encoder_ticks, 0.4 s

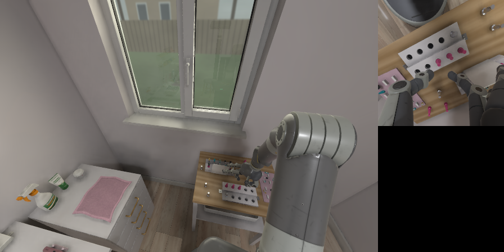R joints -6 31 -10 119 12 35 -100, 534 10 116, 4 10 -99, 33 94 10, 32, tips 0 -29 176, 30 124 157, 0 27 178, -30 125 157. Torso joints 769. Base. Camera 18 187 891, 74 28 -62, 35 -94 0
1977,2398,1939,3402,2187,2447,913,32,0,-29,176,30,124,157,0,27,178,-30,125,157,769,0,0,2048

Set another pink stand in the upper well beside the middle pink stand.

1992,2501,1933,3184,2104,2594,855,32,0,-28,176,30,125,157,0,26,178,-30,124,157,769,0,0,2048
